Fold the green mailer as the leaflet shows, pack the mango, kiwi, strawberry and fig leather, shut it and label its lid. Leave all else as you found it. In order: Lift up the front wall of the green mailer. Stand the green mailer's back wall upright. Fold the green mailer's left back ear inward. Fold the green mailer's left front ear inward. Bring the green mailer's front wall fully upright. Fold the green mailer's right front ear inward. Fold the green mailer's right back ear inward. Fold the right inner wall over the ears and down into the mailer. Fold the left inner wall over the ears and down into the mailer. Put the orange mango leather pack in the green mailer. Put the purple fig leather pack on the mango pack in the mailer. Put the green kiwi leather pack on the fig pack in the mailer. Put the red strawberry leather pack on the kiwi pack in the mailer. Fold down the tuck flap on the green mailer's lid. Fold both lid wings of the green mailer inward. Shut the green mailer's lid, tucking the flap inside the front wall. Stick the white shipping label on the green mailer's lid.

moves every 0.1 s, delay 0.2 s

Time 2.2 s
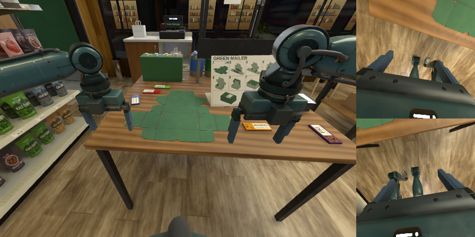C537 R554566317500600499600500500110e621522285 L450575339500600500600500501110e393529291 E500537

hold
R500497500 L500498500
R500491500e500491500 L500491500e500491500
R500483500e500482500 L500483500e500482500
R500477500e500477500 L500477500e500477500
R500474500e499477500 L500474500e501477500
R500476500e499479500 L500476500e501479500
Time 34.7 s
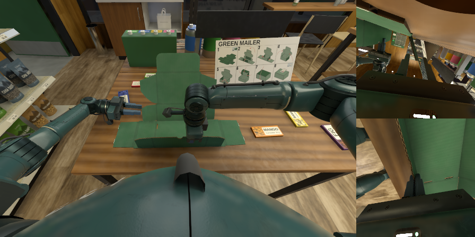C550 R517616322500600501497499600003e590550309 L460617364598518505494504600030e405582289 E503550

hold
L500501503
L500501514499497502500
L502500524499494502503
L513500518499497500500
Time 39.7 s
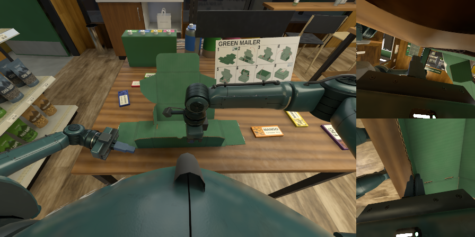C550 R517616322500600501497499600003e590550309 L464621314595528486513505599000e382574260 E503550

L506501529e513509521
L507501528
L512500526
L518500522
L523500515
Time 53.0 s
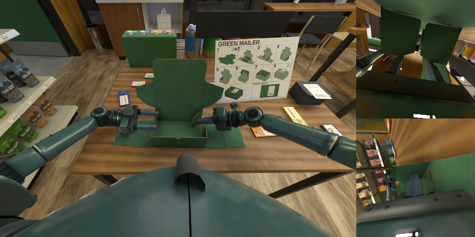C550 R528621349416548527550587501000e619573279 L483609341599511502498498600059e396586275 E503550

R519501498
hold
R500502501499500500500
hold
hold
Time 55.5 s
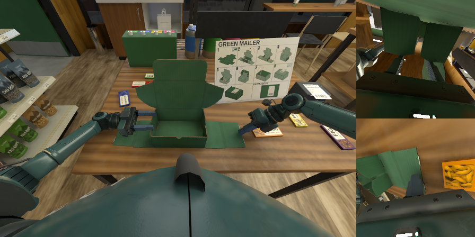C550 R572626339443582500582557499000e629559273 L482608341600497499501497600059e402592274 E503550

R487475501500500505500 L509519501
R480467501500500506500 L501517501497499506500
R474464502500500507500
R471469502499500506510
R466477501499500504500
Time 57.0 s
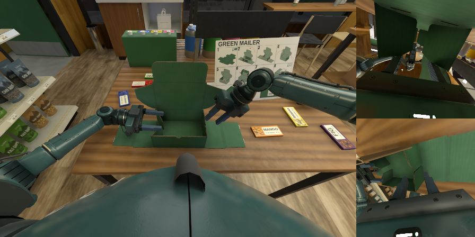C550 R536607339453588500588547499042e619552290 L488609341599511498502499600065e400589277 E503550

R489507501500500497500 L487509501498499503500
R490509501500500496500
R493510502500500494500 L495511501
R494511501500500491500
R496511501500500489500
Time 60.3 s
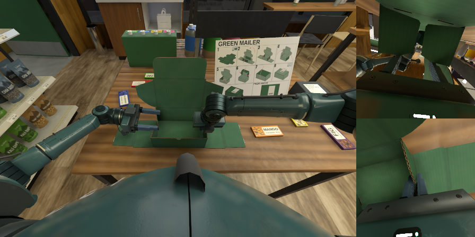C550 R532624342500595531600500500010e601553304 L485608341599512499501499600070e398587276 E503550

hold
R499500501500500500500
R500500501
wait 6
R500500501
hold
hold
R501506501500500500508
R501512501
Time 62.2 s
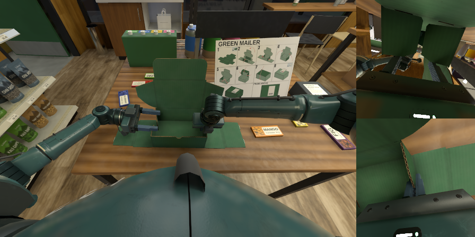C550 R532627343500595531600500500003e601554304 L485609341599512499501498600070e398588275 E503550

R502516498500499500508
R502516498
R502516498499500500500
hold
hold
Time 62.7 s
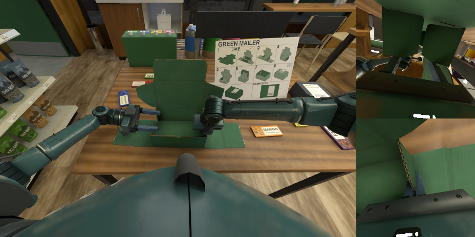C550 R532629343500595532600500501004e601555304 L485609341599513499501498600070e398588276 E503550

R502518498
R502520498
R502522498
R502524498
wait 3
R501517497499500500510e498504500 L497510504498499502497
R501511497499501500515 L496511504498499502494
R500504496 L495512503497499502500
R503496496498501499508 L494513502498499502497
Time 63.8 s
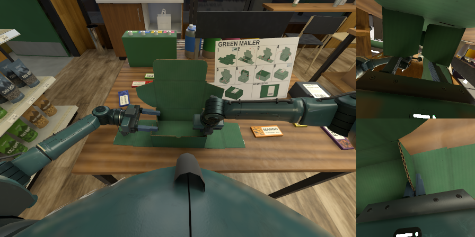C550 R532629343500595532600500500005e601555304 L485609341599513499502497600067e398588276 E503550

R502484497 L494514502
R499472498498500500500 L495515502
R498467496497500500500 L495515502
R500464497496500500500e502478502
R500464497496500500500
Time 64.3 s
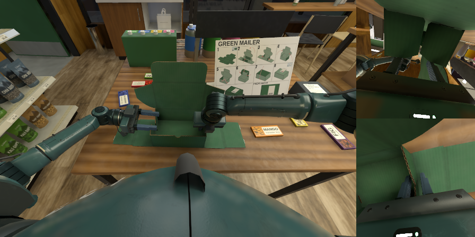C550 R532622341500595530600501500024e602552304 L484609341599512499501499600061e398588275 E503550

R502465497496500501493
R515476498493499506500
R530487501490499512492
R538492501489498516500
R538493501490498516496
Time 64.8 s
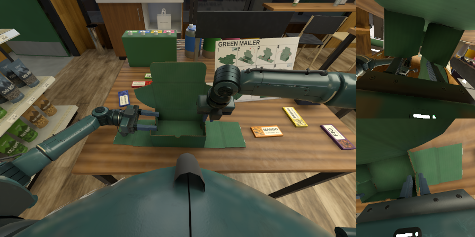C550 R535604339496598522600504500017e607543302 L484610341599511499502499600060e398588275 E503550

R537497501490498516500
R537502501490498515500
R538510501494498513500
R537517501498499511493e517504473
R537524501499500511500
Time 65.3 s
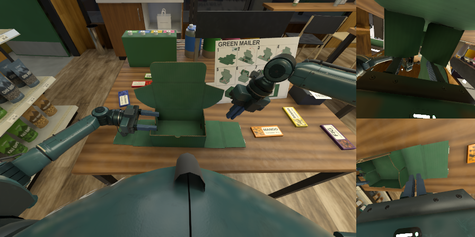C550 R555601339467594502594533500007e625545284 L483610341599512499502499600060e398588275 E503550

R537528501500500511500
R532532501500500510500
R526534501500500509500
R518540501500500505500
R510541502
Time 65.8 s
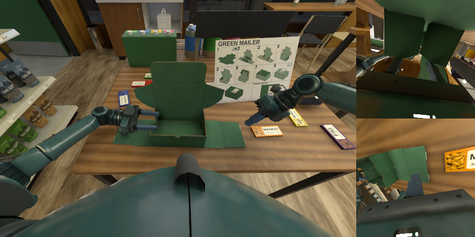C550 R575613339448585500585552499000e632549271 L483609341599512499501499600060e398588275 E503550

R503527501
R500510501
hold
hold
R500501501
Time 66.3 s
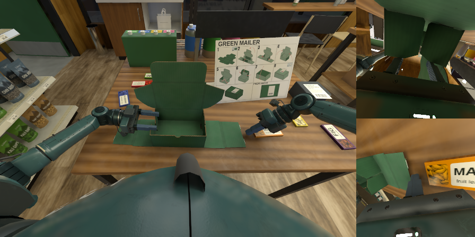C550 R580627339444583500583556499000e630555271 L483609341599512499501499600060e398588275 E503550

hold
L493514502499500500500
L490514503499500496509
L489514504499500495500
L489514504499500495500
L490516504498499495500
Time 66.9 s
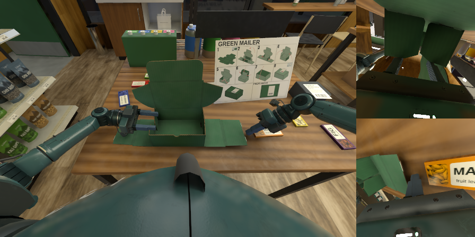C550 R580627339444583500583556499000e631555271 L482609341600507498502499600061e399589275 E503550

L490516504497499495500
hold
L496517503498499502500
L498516503
hold
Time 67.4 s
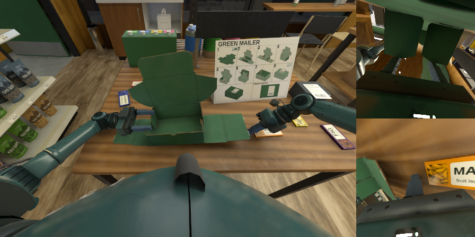C550 R580627339444583500583556499000e631555271 L479608342600493497503499600070e402592275 E503550

R498501502
R492501502
R485501501
R482501500500501500500
R483500500 L499516503499499504500
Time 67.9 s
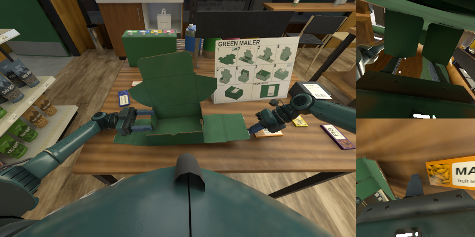C550 R579627339444583500583556499000e630556272 L478608342600492497503499600069e402592275 E503550

R487495501499500501500 L506517503499499509500
R491489502500500502500 L514517502499499514506
R493486502500500503500e502493499 L518518502499499516500
R493483502500500503500 L518519501499499516500
R487475502500500505500 L511519500498499511500
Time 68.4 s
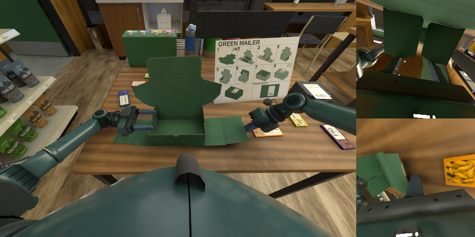C550 R571625338443582501582557499000e630555272 L482608342600500497503498600072e401591275 E503550

R480467502500500506500
R474465502500500507500
R470468502499500507510
R465477502
R462487502500499501523
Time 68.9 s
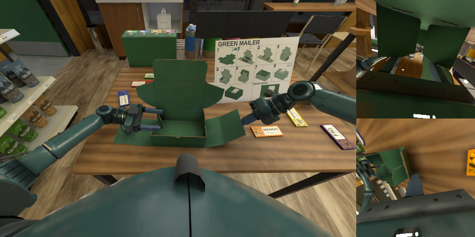C550 R563610338436577502577564499000e631552272 L487609342599511498502498600074e401589277 E503550

R465498502500499495500e489495521
R470506502499500490518
R474509503499501487500
R478509502499500486510
R482507502500500489500
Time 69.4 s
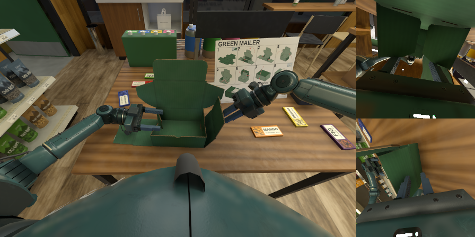C550 R545604338439579501579561499032e626550281 L487609342599511498502498600074e401589277 E503550

R485506502500500493500 L496516500
R486505502 L494514500498499504500
R487506502499500498500 L490513500498499504507
R487507501500500498500 L488511500
R487508501500500497500 L487510501
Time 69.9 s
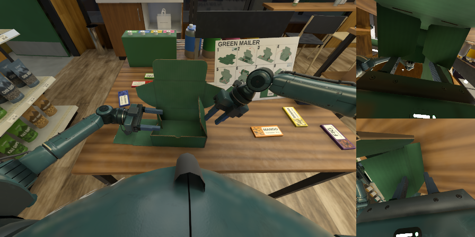C550 R536606339452588501588548499041e619549291 L487609342599511498503498600074e400589277 E503550

R489510501499500496500 L491510501
R491511501499500494500
R493512501500500491500
R494513501499499489500
R496510501499500492500
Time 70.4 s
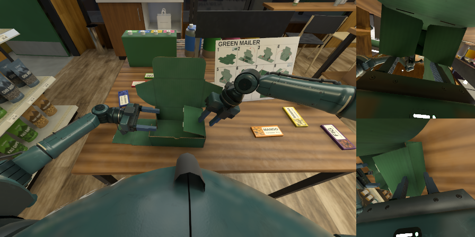C550 R531610339459591501591541498041e613549295 L484609342599513498502499600080e399588276 E503550

hold
hold
R500514500503500493496
R502518500506501488492
R502523500508501485500
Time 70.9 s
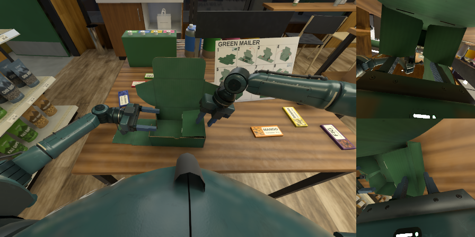C550 R529611339468595501595532498041e609548299 L483609342599513498502499600080e398588276 E503550

R503528500508502484494e483499512
R501521500510502486500
R503516502511502488505
R501517506511502491500
R499517509510501494490
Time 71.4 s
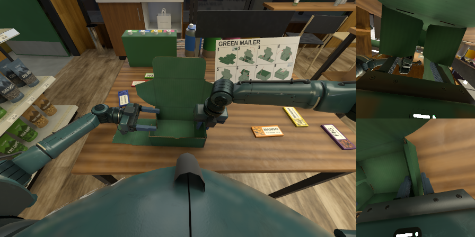C550 R530619339491598517600510499028e603546304 L484608342599513498502499600080e399587276 E503550

R502511507506501496500
R509506504502501498482
R512505503
R512505502499501497490
R509505502499500497492
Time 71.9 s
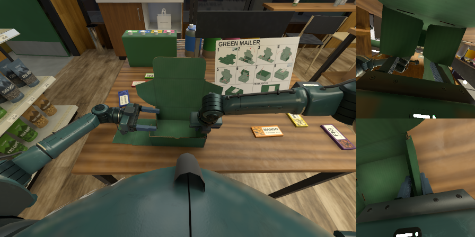C550 R529623341498595531600503498023e599548306 L484608342599513498502499600080e399587276 E503550

R508505502499500497492
R508505502499501497492
R504505501500500498495
R504505501500500499495
hold
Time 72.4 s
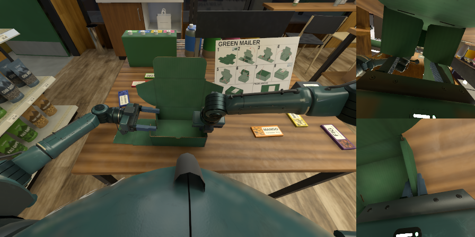C550 R531623341500595531600501498009e600548305 L484608342599513498502499600080e399587276 E503550

hold
R503511501500500500508
R503516501
R503520501499500500508
R503519500
R503517501
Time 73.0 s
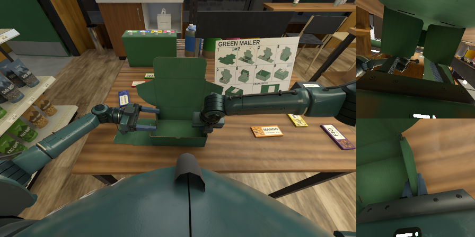C550 R531624342500595532600500498010e600549306 L484608342599513498502499600080e399587276 E503550

R503516501e500505499
R504519501e499507499
R504521501e499508499
R504521501
hold
